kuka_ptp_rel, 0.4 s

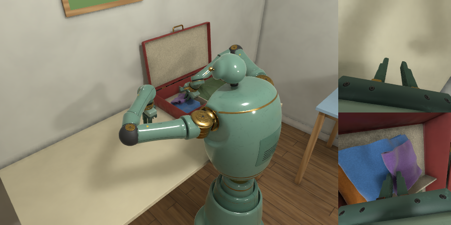R joints 121 28 -125 112 -133 68 -15, 555 -128 98, 48 0 -88, 88 0 48, 11. L joints 118 71 -95 128 132 -112 2, 415 305 191, 10 1 -99, 99 -2 10, 30. Torso joints 256. Base. Camera -517 918 1037, 63 -52 -57, -66 -75 -4

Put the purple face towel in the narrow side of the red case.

R: PTP_REL {A1 -0.31, A2 0.53, A3 -1.07, A4 5.22, A5 -5.94, A6 1.96, A7 5.65}
R: GRIP(6.3)
L: PTP_REL {A1 0.03, A2 -0.04, A3 0.00, A4 0.01, A5 0.04, A6 -0.03, A7 0.06}
